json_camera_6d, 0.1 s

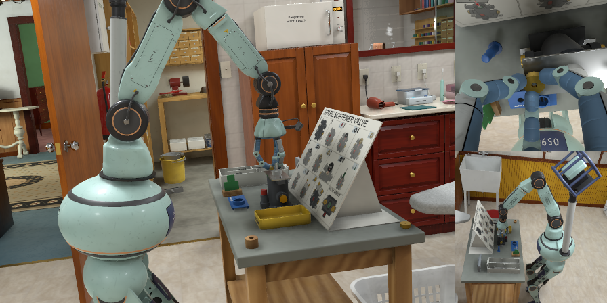R 138 42 1446, 8 98 20, -51 21 -83, 17, tips 0 -14 145, 20 8 146, -11 8 145. Base. Camera 449, -9 -98 -19
{"arm": {"position": [0.138, 0.042, 1.446], "rotation": [0.856, 0.036, -0.515, -0.510, 0.211, -0.834], "gripper": 0.017, "thumb": [0.000, -0.014, 0.145], "index": [0.020, 0.008, 0.146], "middle": [-0.011, 0.008, 0.145]}, "base": [0.000, 0.000, 0.000]}

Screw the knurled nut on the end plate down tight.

{"arm": {"position": [0.139, 0.041, 1.444], "rotation": [0.852, 0.037, -0.523, -0.518, 0.212, -0.829], "gripper": 0.010, "thumb": [0.001, 0.005, 0.134], "index": [-0.014, -0.002, 0.125], "middle": [0.010, -0.007, 0.129]}, "base": [0.000, 0.000, 0.000]}
